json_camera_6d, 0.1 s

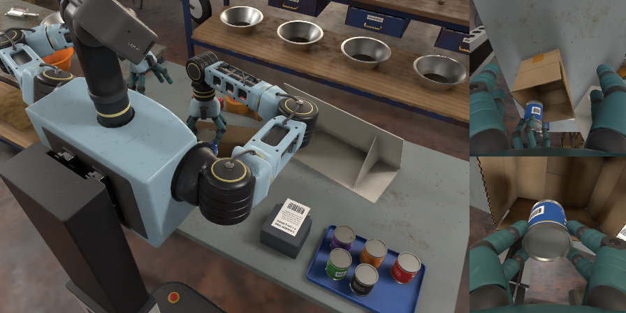R -82 -59 1160, 0 79 61, 100 1 -2, 42, tips 19 -29 130, 19 29 131, -19 28 131, -19 -29 131. L -257 -206 1232, 19 75 64, 51 -63 58, 112, tips 19 66 131, 19 -66 131, -19 -66 131, -19 67 131. Base. Camera 1839, -1 -68 -73
{"right": {"position": [-0.082, -0.059, 1.160], "rotation": [0.027, -0.611, 0.791, 1.000, 0.013, -0.024], "gripper": 0.042, "thumb": [0.019, -0.029, 0.130], "index": [0.019, 0.029, 0.131], "middle": [-0.019, 0.028, 0.131], "ring": [-0.019, -0.029, 0.131]}, "left": {"position": [-0.257, -0.206, 1.232], "rotation": [-0.837, -0.216, 0.502, 0.512, -0.630, 0.583], "gripper": 0.112, "thumb": [0.019, 0.066, 0.131], "index": [0.019, -0.066, 0.131], "middle": [-0.019, -0.066, 0.131], "ring": [-0.019, 0.067, 0.131]}, "base": [0.000, 0.000, 0.000]}

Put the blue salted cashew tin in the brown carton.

{"right": {"position": [-0.086, -0.017, 1.198], "rotation": [0.033, -0.612, 0.790, 0.999, 0.018, -0.028], "gripper": 0.027, "thumb": [0.019, -0.005, 0.123], "index": [0.020, -0.008, 0.115], "middle": [-0.018, -0.007, 0.116], "ring": [-0.018, 0.006, 0.117]}, "left": {"position": [-0.257, -0.206, 1.233], "rotation": [-0.837, -0.217, 0.502, 0.513, -0.630, 0.583], "gripper": 0.111, "thumb": [0.019, 0.066, 0.131], "index": [0.019, -0.066, 0.131], "middle": [-0.019, -0.066, 0.131], "ring": [-0.019, 0.066, 0.131]}, "base": [0.000, 0.000, 0.000]}
